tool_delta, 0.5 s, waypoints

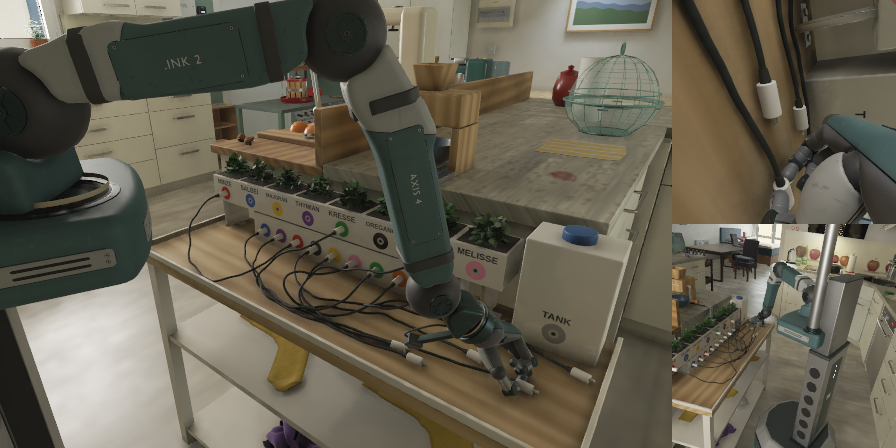R 289 502 525, 43 79 -45, 68 5 73, 3, tips 18 33 105, 18 59 108, 7 44 73. Base. Camera 504, 0 39 92, 100 1 0

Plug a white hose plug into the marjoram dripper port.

R484499472500500499497t502515493i503485491m500500494
